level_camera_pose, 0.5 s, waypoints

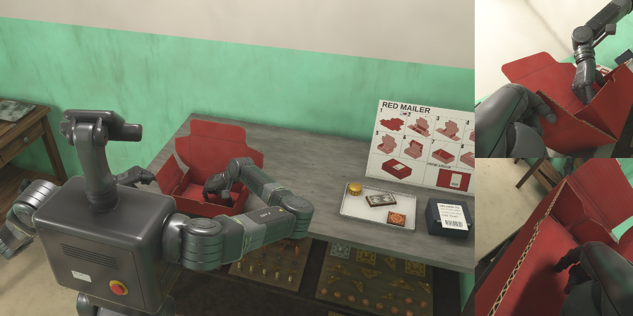R -100 1088 1199, 6 98 17, -93 -1 37, 52, tips 13 1 125, 15 92 125, 6 44 73, -10 41 64, -22 40 58. L -327 1031 1212, 74 64 21, -63 77 -11, 31, tips 15 -14 125, 15 -76 126, 6 -43 74, -10 -40 66, -22 -38 60. Base. Camera 1944, -2 60 80, 100 3 0
R475772550506598517407499537052t500500500i500500500m500500500r500500500l500500500 L418758553574564521437577489031t500500500i500500500m500500500r500500500l500500500 B500500500

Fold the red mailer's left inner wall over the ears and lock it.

R476775549506599516407499536052t502501500i500502500 L435752553561579509421560506000t502468493i504533491m500500497r500500497l501500497
